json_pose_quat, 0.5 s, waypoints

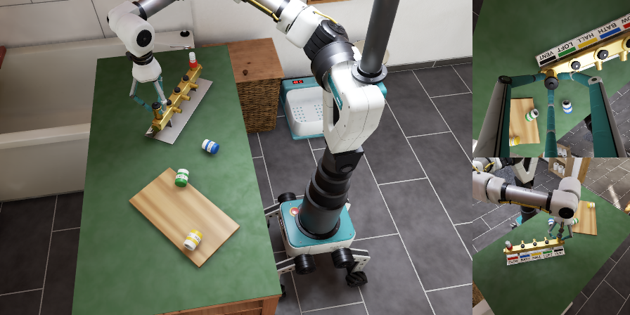R 588 -207 994, 0 0 -100, -99 -10 0, 27, tips 0 -20 199, 18 10 199, -17 9 199. Base. Camera 446 681 1891, -8 -58 -81, -99 15 -1
{"arm": {"position": [0.588, -0.207, 0.994], "rotation": [0.002, 0.742, -0.670, 0.000], "gripper": 0.027, "thumb": [0.000, -0.020, 0.199], "index": [0.018, 0.010, 0.199], "middle": [-0.017, 0.009, 0.199]}, "base": [0.000, 0.000, 0.000]}

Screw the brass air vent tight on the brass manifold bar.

{"arm": {"position": [0.588, -0.208, 0.994], "rotation": [0.000, 0.208, -0.978, 0.002], "gripper": 0.012, "thumb": [0.000, -0.010, 0.196], "index": [0.006, 0.004, 0.195], "middle": [-0.005, 0.003, 0.195]}}
